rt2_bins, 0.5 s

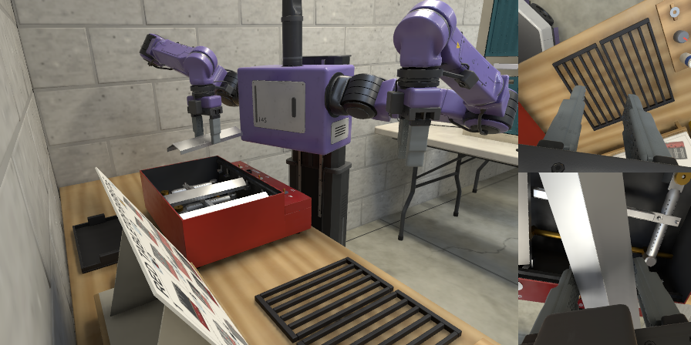R 315 -119 268, 0 0 -100, 4 -100 0, 58. L 340 461 316, 1 0 -100, 82 58 0, 40. Base. Camera 971 648 505, -71 -62 -33, -65 76 -4

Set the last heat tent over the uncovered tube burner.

0 127 127 128 128 128 126 115 129 127 128 128 128 128 146 143 127 88
